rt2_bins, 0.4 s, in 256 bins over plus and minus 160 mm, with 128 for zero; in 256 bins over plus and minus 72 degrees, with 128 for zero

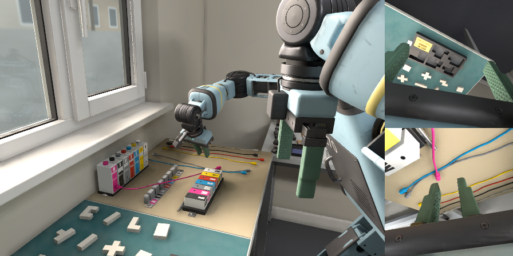R 485 -276 92, -24 -44 -87, 85 -53 3, 26. L 331 350 340, 1 0 -100, 0 100 0, 110. Base. Camera 453 742 526, 7 -95 -31, -100 -8 1

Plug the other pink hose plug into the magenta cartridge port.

0 89 100 100 130 128 108 195 128 128 128 128 128 128 0 128 128 128
